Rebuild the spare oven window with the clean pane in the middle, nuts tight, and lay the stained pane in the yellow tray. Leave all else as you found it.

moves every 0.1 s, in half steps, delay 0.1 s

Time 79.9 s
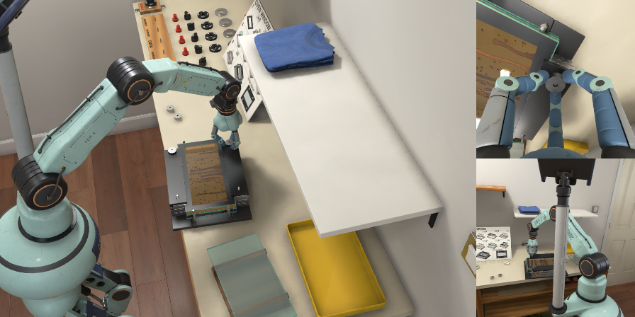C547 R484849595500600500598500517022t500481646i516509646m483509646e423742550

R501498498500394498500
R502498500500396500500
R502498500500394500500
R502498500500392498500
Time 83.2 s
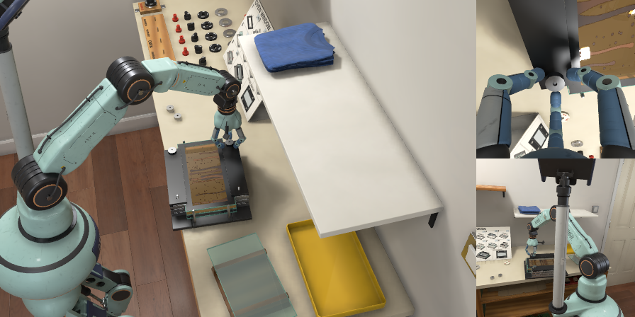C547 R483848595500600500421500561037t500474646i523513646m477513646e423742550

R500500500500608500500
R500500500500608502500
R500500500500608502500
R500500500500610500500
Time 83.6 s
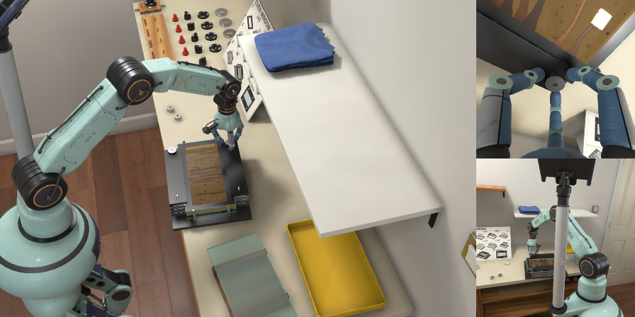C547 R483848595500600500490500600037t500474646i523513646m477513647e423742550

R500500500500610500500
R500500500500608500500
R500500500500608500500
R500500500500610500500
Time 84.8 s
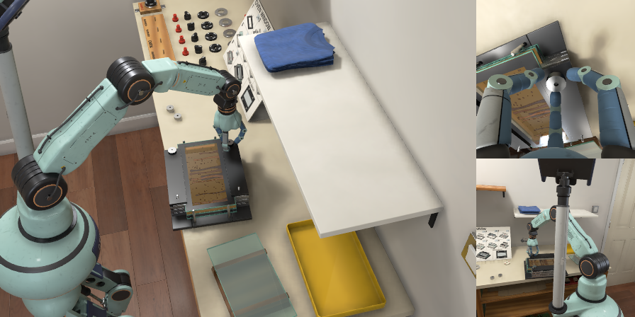C547 R483848595500600500569500427037t500474646i523513646m477513647e423742550

R500500500500610500500
R500500500500608500500
R500500500500608500500
R500500500500610500500
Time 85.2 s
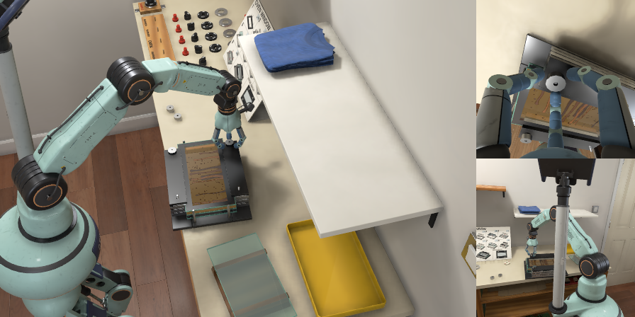C547 R483848595500600500493500400037t500474646i523513646m477513647e423742550

R500500500500602500500
R500500500500564500500
R500500500500522500500
hold
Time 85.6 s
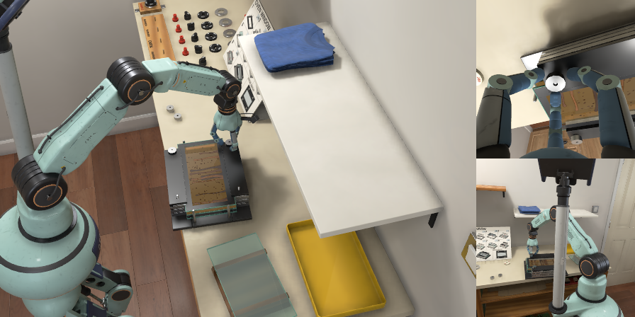C547 R483848595500600500439500421037t500474646i523513646m477513647e423742550

hold
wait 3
R500502500
hold
hold
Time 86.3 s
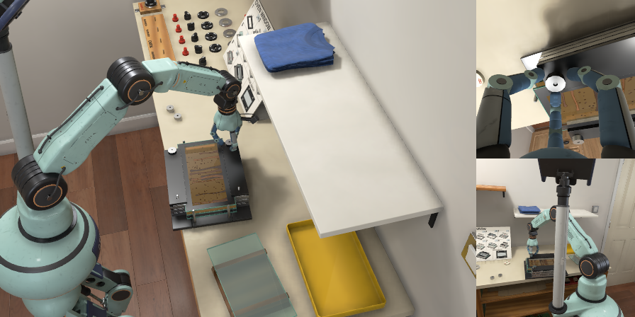C547 R483849595500600500438500421037t500474646i523513646m477513647e423742550

hold
R500500500500498500500t500504500i496498500m505497500
hold
R500500500500498500500t500504500i496498500m505497500
R500500500500490500500t500504500i496497500m505497499
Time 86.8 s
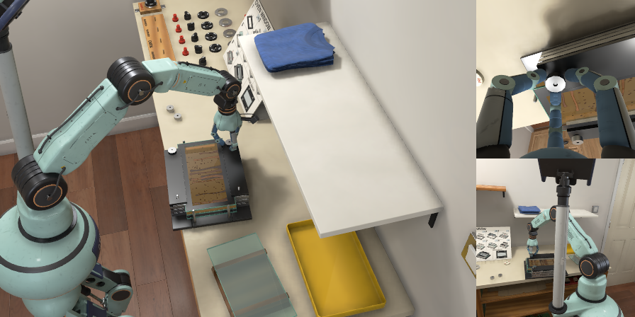C547 R484849595500600500439500421029t500477646i520512646m481511647e423742550

R500500500500452500500t500504500i496497500m505497499
R500498500500412498500t500499500i496497500m501500500
R500498500500394498500t500505498i493496497m508496497
R500500500500394500500t500511495i486492492m516492492
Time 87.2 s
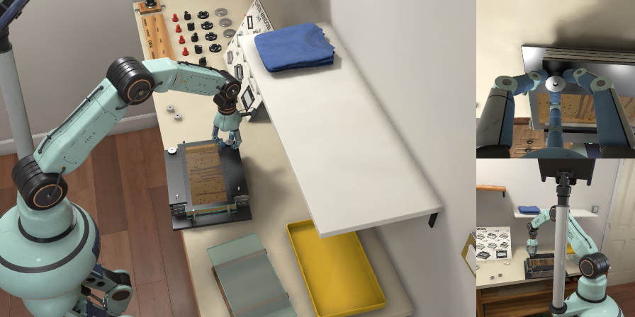C547 R484848595500600500480500402026t500478647i518511647m482510647e423742550

R500500500500392500500t500517492i480488487m522488487
R500498500500390500500i481488488m521489487
R500498500500390500500t500515493
R500498500500390500500
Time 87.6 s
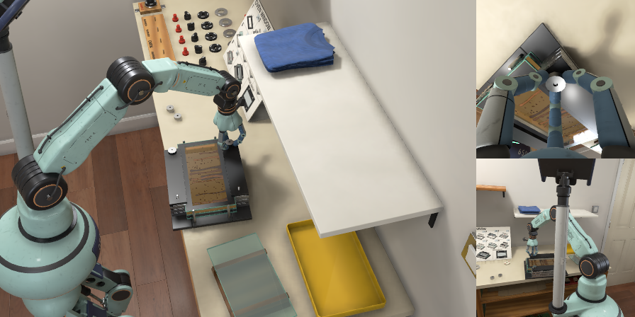C547 R484849595500600500558500419023t500480646i516510646m484509646e423742550

R498498500500390500500
R498498500500390500500
R498498500500392500500
R500498500500392500500
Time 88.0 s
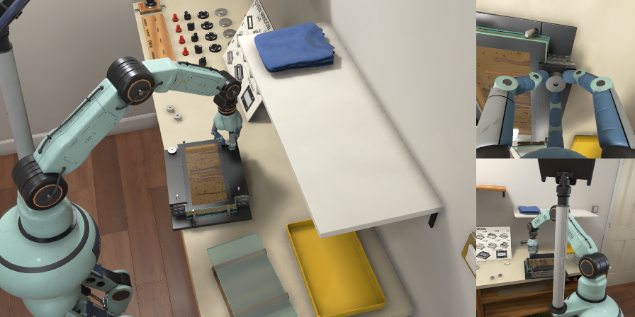C547 R484849595500600500599500487022t500480646i516510646m484509646e423742550

R498498500500392500500
R498498500500392498500
R498498500500390498500
R498498500498392500500
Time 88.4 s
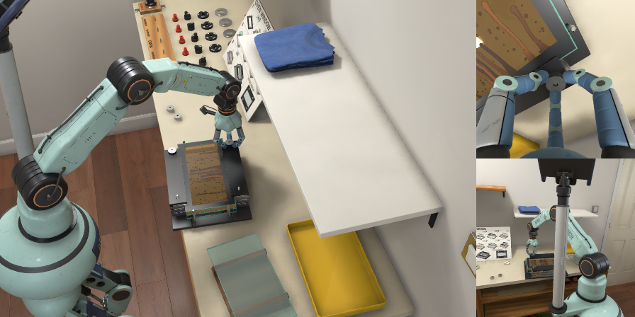C547 R484848595500600501577499564022t500481646i516510646m484509646e423742550

R498498500498390500500
R498498500500392500500
R498498500500390500500
R498498499500392500500
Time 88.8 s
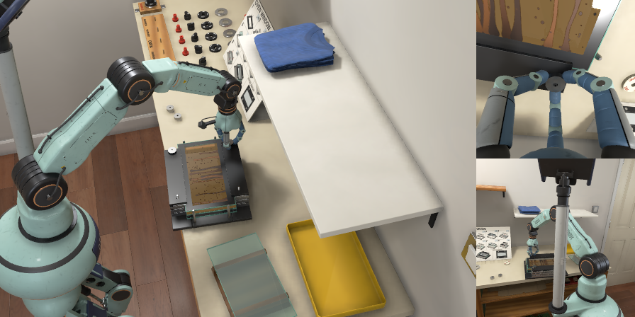C547 R484848595500600500505500600022t500480646i516510646m483509646e423742550

R498498499500392500500
R500498500500392500500i483487489m521490488
R500498500500390498500
R500498498500390498500
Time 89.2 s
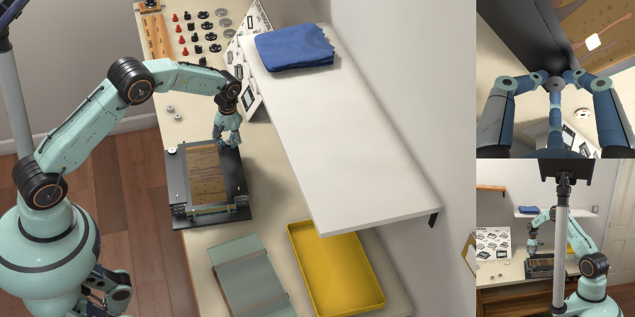C547 R484848595499600500430499572022t500480646i517510646m484509646e423742550

R500498498500390500500
R500500498500392500500
R500498498500392498500
R500498500500398498500
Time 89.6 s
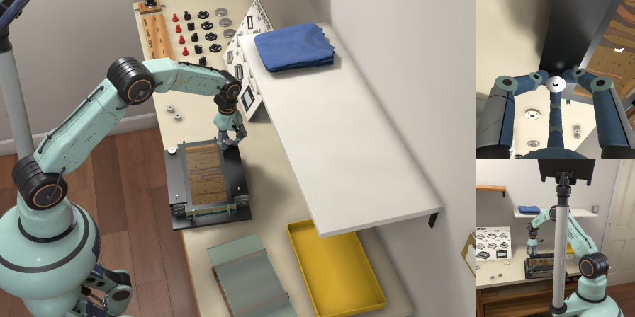C547 R484848595500600500400500497022t500480646i517510646m484509646e423742550

R500500500500436500500
hold
R500498500500496500500t500512495i484490491m517491491
Rt500509496i487492493m514492493
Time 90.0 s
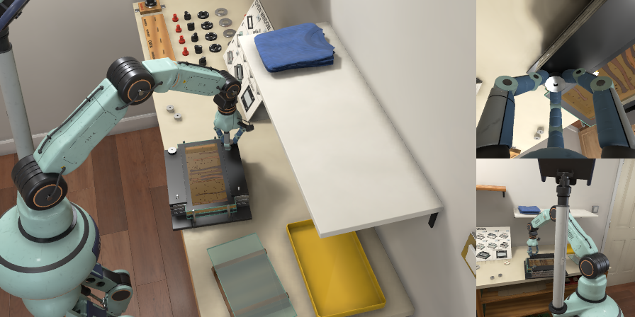C547 R483848595500600500409500459022t500480646i517509646m484509646e423742550

hold
Rt500507497i490494495m511494495
R500500500500502500500t500503499i496498498m504498498
R500500500500510500500t500499500i501500500m499501500
R500500500500548500500t500497500i502501500m497502500
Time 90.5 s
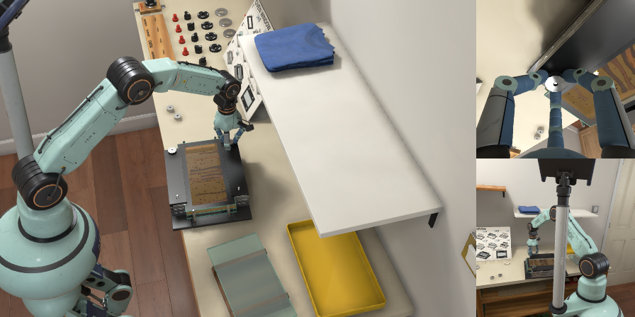C547 R483848595500600500408500460024t500479646i518510646m483510647e423742550

R500500498500588500500t500495500i504502500m496502500
R500500500500606500500
R500500500500608502500t500498500i503502500m496502500
R500500500500610502500
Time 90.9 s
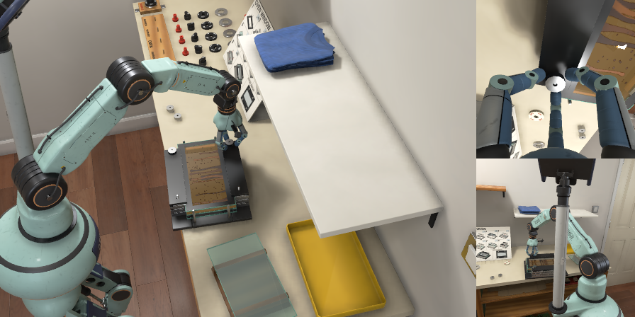C547 R483848595500600500403500523033t500474646i522512647m480512647e423742550

R500500500500610500500i501501500
R500500500500610500500t500499500
R500500500500608500500
R500500500500608500500
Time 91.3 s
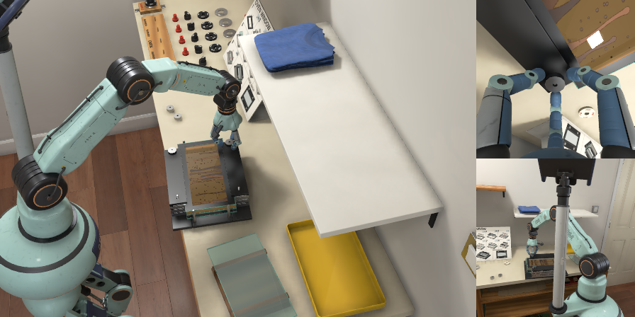C547 R483848595500600500451500587036t500474646i523513647m477513647e423742550

R500500500500610502500
R500500500500610502500
R500500500500608500500
R500500500500608500500
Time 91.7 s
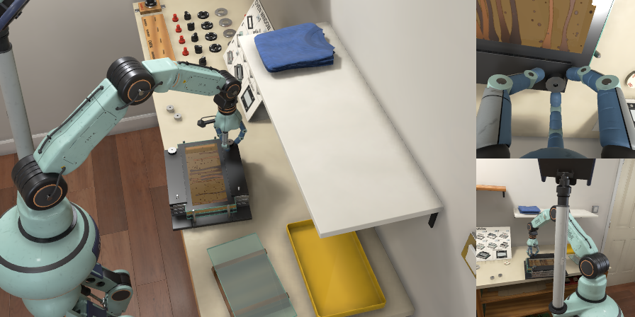C547 R483848595500600500531500595037t500474646i523513647m477513647e423742550

R500500500500610500500
R500500500500610500500
R500500500502610500500
R500500500502608500500
